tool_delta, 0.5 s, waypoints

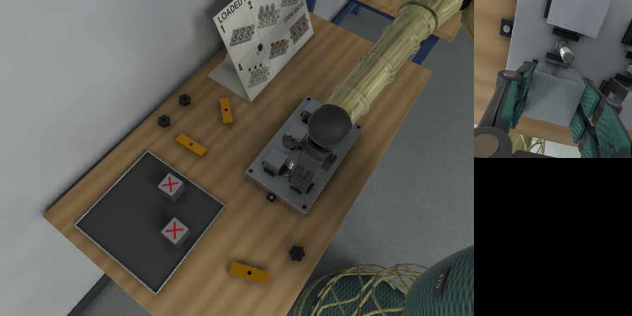R 206 790 375, 0 100 0, 60 0 80, 50. Base. Camera 855, 2 88 47, 100 -2 0

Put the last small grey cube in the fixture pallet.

R499499520500500500487 B500500500
